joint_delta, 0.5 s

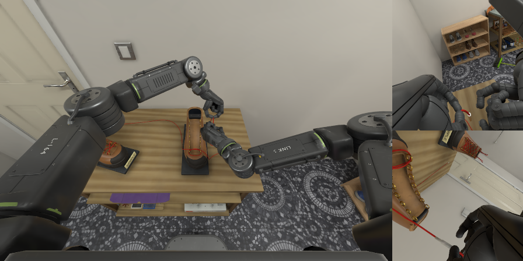R joints 84 41 -122 128 -30 -66 29, 509 -66 289, 97 -17 -17, 17 99 0, 7, tips 14 25 90, 15 53 92, 5 36 62, -8 33 56, -18 33 50. L joints 85 9 -86 60 114 -72 -25, 532 -67 307, -37 4 -93, -20 97 13, 0, tips 15 -32 91, 16 -43 92, 6 -38 54, -8 -36 48, -18 -35 44. Torso joints 849. Base. Head 0 50. Camera 132 -1 714, 64 0 -77, 0 -100 0

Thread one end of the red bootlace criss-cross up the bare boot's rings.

R502502500501499503499501t500500500i500500500m500500500r500500500l501500499 L536492456513501504469500t500495498i501506497m500500500r500501500l500500500 T499 B500500500 E500500
